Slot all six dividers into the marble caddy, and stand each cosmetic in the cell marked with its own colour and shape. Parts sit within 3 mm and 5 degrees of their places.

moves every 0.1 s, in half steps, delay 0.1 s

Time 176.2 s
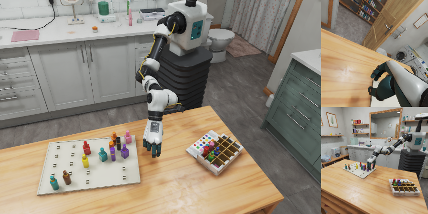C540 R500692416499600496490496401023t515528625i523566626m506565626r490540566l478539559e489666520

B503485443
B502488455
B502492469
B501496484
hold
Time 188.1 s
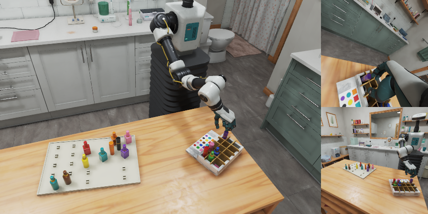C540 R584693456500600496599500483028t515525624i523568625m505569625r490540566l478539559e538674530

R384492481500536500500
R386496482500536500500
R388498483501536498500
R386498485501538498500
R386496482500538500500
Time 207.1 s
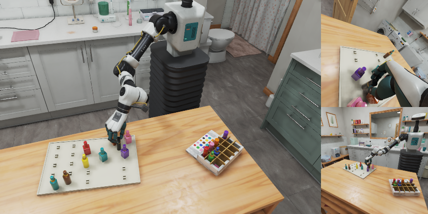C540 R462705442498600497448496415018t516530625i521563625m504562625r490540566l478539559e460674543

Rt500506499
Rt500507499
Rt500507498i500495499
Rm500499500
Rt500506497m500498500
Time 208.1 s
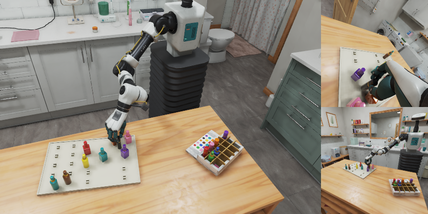C540 R462702442498600497449496414016t515532624i521562626m504563626r490540566l478539559e459674543

R525410504500480500500
R548406506500472500500
R574422508500466500500
R591444508500462500500
R604468508500462500500
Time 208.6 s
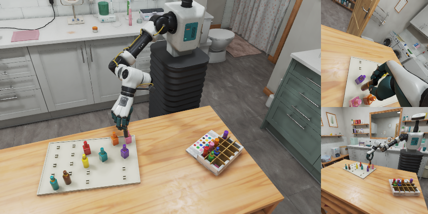C540 R476681443498600496473496404016t515532624i521562626m504563626r490540566l478539559e457667538

R611484508500462500500
R613492509500462500500
R614496511501462498500
R614496511501462498500
R614496511500462500500
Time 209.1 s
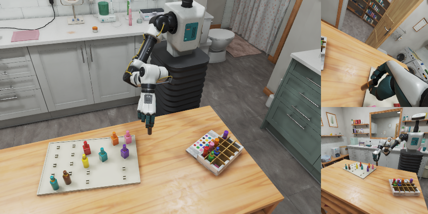C540 R501680445500600496503496400016t515532624i521562626m504563626r490540566l478539559e474676534

R614496511500462500500
R612498511500462500500
R613496512498462499500
R612496511498462499500
R613496512500462500500
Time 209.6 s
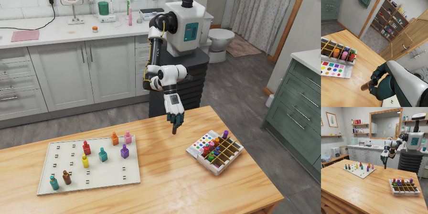C540 R533680448501600496539496408016t515532624i521562626m504563626r490540566l478539559e506683530

R613496512500462500500
R614496511500462500500
R614496511500462500500
R613496512500464500500
R612496511498464499500
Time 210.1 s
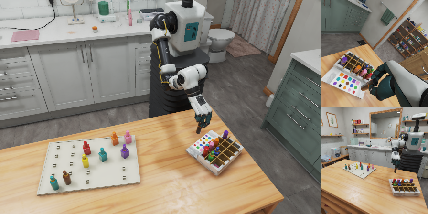C540 R562680450502600497568497426016t515532624i521562626m504563626r490540566l478539559e529678530

R604496511498464499500
R597496510500468500500
R576496509500474500500
R552496507500482497500
R529496504500490497500
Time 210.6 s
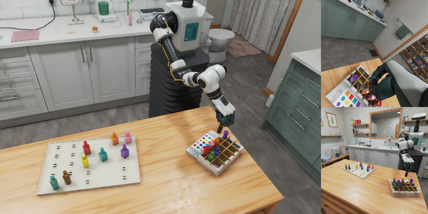C540 R583680451502600498583497445016t515532624i521562626m504563626r490540566l478539559e541672530

R512496504
hold
hold
R502496504
hold
hold
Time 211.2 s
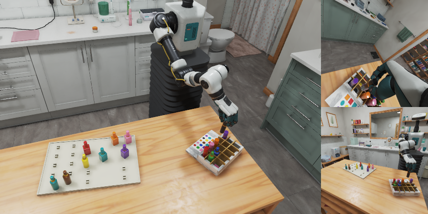C540 R586680452504600498585496447016t515532624i521562626m504563626r490540566l478539559e543670529

hold
hold
R499496504
R499496504499500502500
hold
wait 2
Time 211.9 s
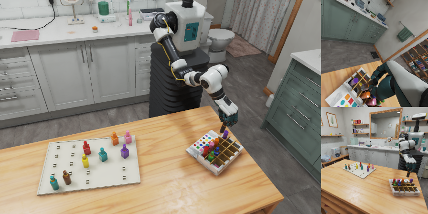C540 R586680452503600498585496447016t515532624i521562626m504563626r490540566l478539559e543670530

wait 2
R502508501498500499500
R502522504497500498500
R502544504495500496500
R500554503494500495500
R500556503494500495500
R499546504495500496500
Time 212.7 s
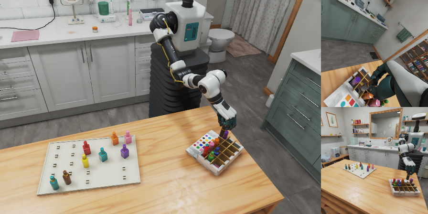C540 R586689452506600494585492448016t515532624i521562626m504563626r490540566l478539559e541677534

R500530503
R500516503498500499500
R500506503
hold
hold
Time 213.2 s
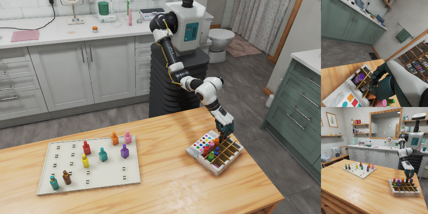C540 R586696452507599492585490448016t515532624i521562626m504563626r490540566l478539559e539679536

hold
R502500501
R503504500
R504508501
R503512502
R502520504
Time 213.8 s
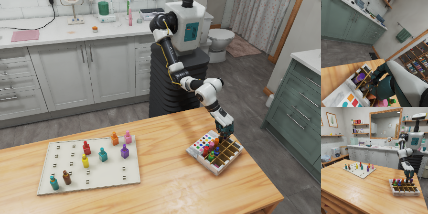C540 R586697451507599493585490448016t515532624i521562626m504563626r490540566l478539559e539679536

R500524503
R500522503
R500516503
R500512503
R500508503
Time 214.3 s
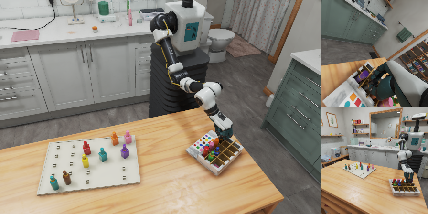C540 R586703451507599493585490448016t515532624i521562626m504563626r490540566l478539559e539681538

hold
hold
Rt500500501i499500500m500500499
Rt500500501i499500500m500500499
Rt500499500i500501500m500501500
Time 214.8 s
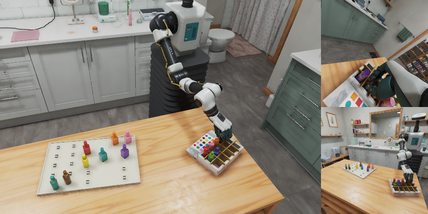C540 R586704451507599492585490448017t514530624i521563626m504563625r490540566l478539559e538681538

R500494503t500498499i500503500m500503501
R500482503t500496499i500505500m499505501
R497466500500504500500t500494500i501506500m501506500
R480448493500512500500t501496501i502504500
R458440486502520501500m502502500
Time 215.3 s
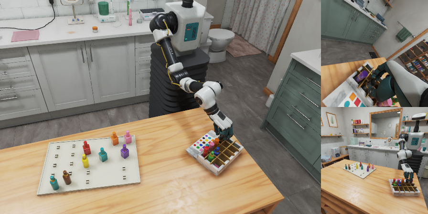C540 R586701451507599493584490446028t514526624i521569626m504569626r490540566l478539559e539681537

R428450476502526501500m502500499
R405468467503530500500i501500500
R393486463503534500500
R393492463502534501500
R396496465502534501500
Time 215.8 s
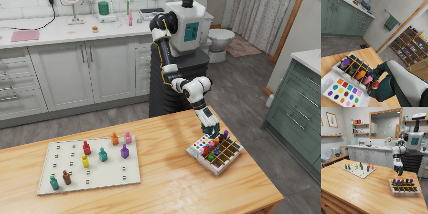C540 R564692443505600493567491426030t515525625i524569626m506569625r490540566l478539559e528681532

R396496465502532501500
R396496465502532501500
R393498463503534502500
R393498463504534501500
R395496464503532500500
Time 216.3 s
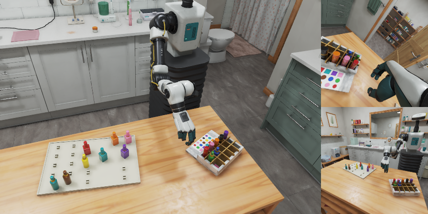C540 R536692433503600494543494410030t515525625i524569626m506569625r490540566l478539559e511680528

R395494464502532501500
R398496463500532503500
R407496468502530501500
R420496473502526501500
R440496480502520501500
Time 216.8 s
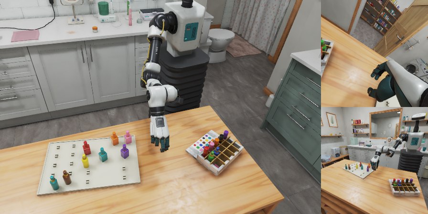C540 R510692424501600496516496401030t515525625i524569626m506569625r490540566l478539559e498675523

R463496490499512502500
R482494497499506502500
hold
hold
hold
